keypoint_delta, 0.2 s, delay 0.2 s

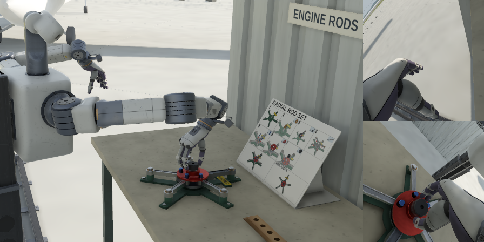R 63 705 1615, 0 100 1, -83 0 -56, 48, tips 15 16 125, 24 78 125, 6 78 125, -10 40 66, -22 39 59. L -372 595 2204, 0 100 0, -52 0 -86, 96, tips 15 12 123, 21 -106 124, 4 -106 125, -13 -107 122, -28 -104 102. Base. Camera 796, 1 32 95, 100 -3 0

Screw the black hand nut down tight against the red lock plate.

R500500499447500524556500474t500500500i501500500m500500500r500500501l500500501 L500500500 B500500500
